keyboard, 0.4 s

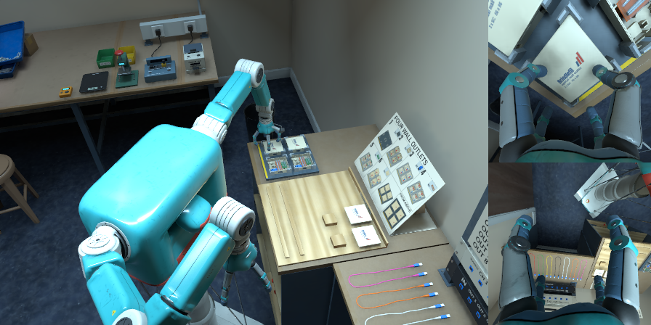R -66 857 516, 0 100 0, 47 0 88, 126, tips 0 -73 123, 72 0 123, 0 72 123, -72 0 123. L 25 1301 1499, 1 100 -1, 13 -1 -99, 89, tips 0 51 123, 50 0 123, 0 -51 124, -50 0 124. Base. Camera 2170, -5 69 72, 100 7 0

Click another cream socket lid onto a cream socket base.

L> d28 r23 s43 x1 index -1 0 0
